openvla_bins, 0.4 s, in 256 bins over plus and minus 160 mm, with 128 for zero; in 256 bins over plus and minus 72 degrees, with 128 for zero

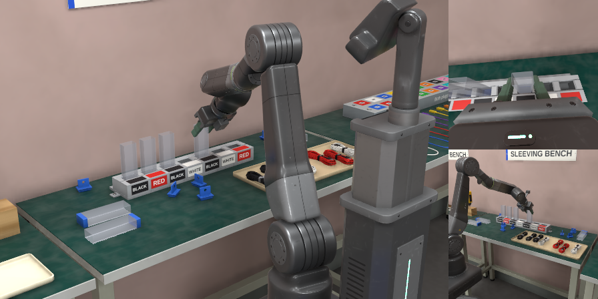R -67 -57 1906, -45 47 76, 77 -23 59, 40. Base. Camera 739, -1 -94 -35

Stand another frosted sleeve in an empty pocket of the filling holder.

128 128 128 128 128 128 127 128 128 128
